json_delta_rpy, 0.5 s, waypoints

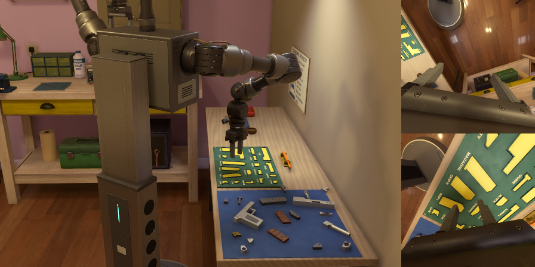R 368 -218 82, -1 0 -100, 99 -13 -1, 45. L 366 429 578, 0 0 -100, 0 100 0, 110. Base. Camera -1204 -1049 863, 78 51 -36, 54 -84 0

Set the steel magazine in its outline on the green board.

{"right": {"position": {"x": -22.3, "y": -84.4, "z": -13.2}, "rotation": {"roll": 0.0, "pitch": -0.4, "yaw": -38.8}}, "left": {"position": {"x": -0.2, "y": 0.1, "z": 0.1}, "rotation": {"roll": 0.1, "pitch": 0.0, "yaw": 0.0}}, "base": {"forward": -0.1, "left": 0.0, "turn_left": 0.0}}
